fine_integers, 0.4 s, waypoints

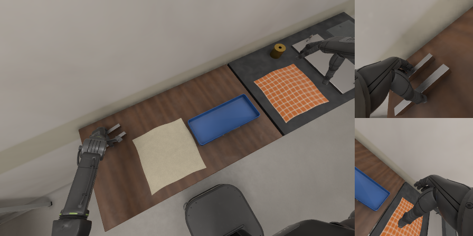R 453 -344 329, 0 0 -100, 100 0 0, 81, tips 13 -10 103, 18 89 104, 3 90 105, -11 90 102, -24 88 86. L 658 347 15, 0 0 -100, -99 -15 0, 66, tips 13 0 105, 18 -79 105, 3 -79 105, -11 -78 102, -23 -80 90. Base. Camera 331 117 720, 36 -12 -92, -43 -90 -5
45292,-34425,32942,-22185,-22201,13,8060,1254,-1035,10329,1775,8898,10427,331,8962,10528,-1055,8989,10218,-2367,8784,8576,65824,34690,1539,-23774,20494,-35,6608,1250,-10,10467,1807,-7905,10527,336,-7850,10511,-1080,-7778,10189,-2298,-7996,8982,0,0,0

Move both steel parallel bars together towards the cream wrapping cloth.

45262,-34430,32956,-22187,-22202,7,8060,1252,-1034,10330,1776,8898,10428,330,8961,10529,-1056,8989,10218,-2367,8783,8577,65782,34689,1572,-23773,20492,-40,5840,1254,-750,10462,1709,-7502,10532,337,-7536,10515,-1083,-7352,10190,-2311,-7454,9142,3,8,1
